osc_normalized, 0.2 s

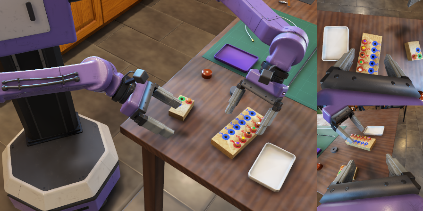R 485 332 877, 46 73 -50, 85 -53 0, 88. L 536 515 857, 25 -52 -82, -90 -43 0, 86. Camera 1019 105 1564, -63 23 -74, 33 94 1

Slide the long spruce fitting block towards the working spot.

[0.000, 0.000, 0.000, 0.000, 0.000, 0.000, -0.87, -0.005, 0.000, -0.002, 0.006, 0.008, 0.003, -0.83]
